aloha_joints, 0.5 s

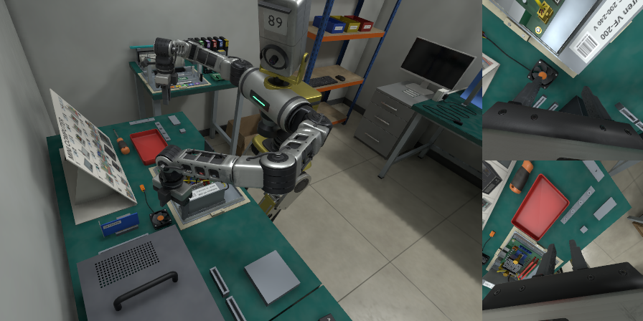R joints 87 73 -67 122 -79 108 85, 345 -303 211, 0 1 -100, -57 -82 -1, 27. L joints 98 30 -108 87 98 -77 -98, 493 142 83, -1 1 -100, -46 89 1, 78. Torso joints 371. Base. Camera 677 675 777, -47 -60 -64, -84 52 13
[1.716, 0.532, -1.893, 1.513, 1.717, -1.341, -1.716, 0.70, 1.525, 1.273, -1.166, 2.124, -1.383, 1.878, 1.480, 0.24, 0.371, 0.000, 0.000, 0.000]

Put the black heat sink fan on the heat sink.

[1.641, 0.355, -1.904, 1.284, 1.725, -1.300, -2.236, 0.70, 1.552, 1.343, -1.177, 2.101, -1.378, 1.900, 1.315, 0.24, 0.373, 0.000, 0.000, 0.000]
